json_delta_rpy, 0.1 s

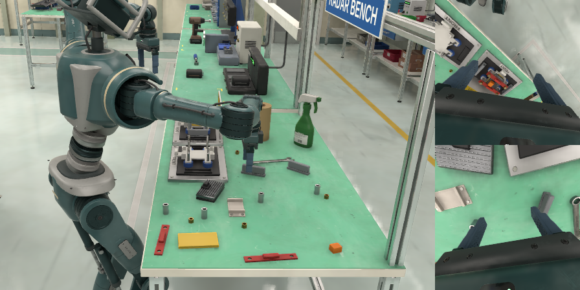R 425 -287 940, 0 0 -100, 53 85 0, 88. L 328 256 1162, 0 0 -100, 0 100 0, 110. Base. Camera -500 -1425 1619, 53 75 -39, 83 -56 3

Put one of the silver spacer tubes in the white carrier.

{"right": {"position": {"x": -4.0, "y": -20.4, "z": -3.9}}}
